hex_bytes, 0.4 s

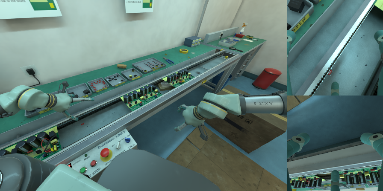R 219 475 333, -8 92 38, -95 -19 25, 100, tips 0 -58 147, 50 29 147, -50 29 147. L -355 460 427, 27 76 59, 91 -40 11, 142, tips 0 82 147, 71 -41 146, -72 -41 146. Base. Head 22 42. Camera 602, 1 67 74, 100 -2 0

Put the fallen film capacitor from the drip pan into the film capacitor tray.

8008008008008008004AF8008008008008008008008008007357B98F27988AF7EB006800800800800800800800800800800800800800800
